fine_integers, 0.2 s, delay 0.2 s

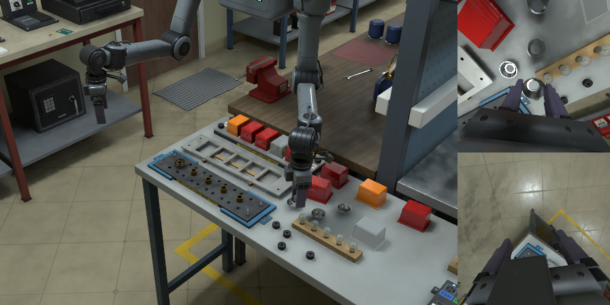R 540 -246 208, 0 0 -100, -63 -78 0, 94. L 331 454 91, 0 1 -100, 64 77 0, 44. Base. Camera 1418 1213 1154, -59 -58 -56, -69 72 -1
54021,-24569,20762,29606,-10411,9,9400,33085,45386,9085,-10669,-29518,-80,4364,0,0,0

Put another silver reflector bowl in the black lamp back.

54010,-24572,20760,29612,-10414,12,9400,36226,35749,8815,-10684,-29553,-29,4155,-1,-2,0
